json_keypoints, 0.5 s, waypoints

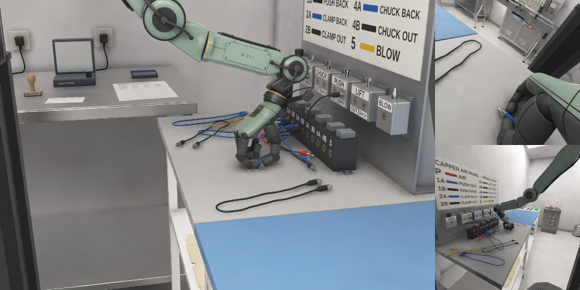R 545 -117 -2, 10 -12 -99, -98 -17 -7, 2, tips 22 39 129, 25 69 131, 8 52 90, -13 48 80. Base. Camera 219 -1326 477, 17 93 -32, 98 -18 -1
{"arm": {"points": [533.5, -102.4, 116.5, 556.1, -115.4, -1.2, 534.0, -119.1, -2.9], "thumb": [22.3, 39.4, 128.8], "index": [24.7, 69.4, 130.5], "middle": [7.7, 52.4, 89.5], "ring": [-13.3, 48.4, 79.9]}, "base": [0.0, 0.0, 0.000]}

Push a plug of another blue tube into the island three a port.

{"arm": {"points": [533.4, -102.5, 114.6, 554.9, -115.6, -3.2, 535.1, -119.0, -4.7], "thumb": [23.3, 46.1, 125.7], "index": [25.7, 63.9, 127.8], "middle": [7.7, 52.5, 81.9], "ring": [-13.3, 48.5, 74.2]}}
